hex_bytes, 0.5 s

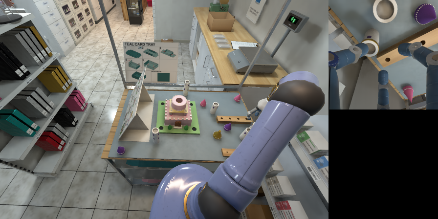R 525 610 445, -2 100 1, -46 -2 89, 52, tips 0 -34 147, 29 17 146, -30 17 147. Base. Camera 758, 0 77 64, 100 0 0

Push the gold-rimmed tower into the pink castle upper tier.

71572A93F82D7ED832A18800800800800800800800800800800800800
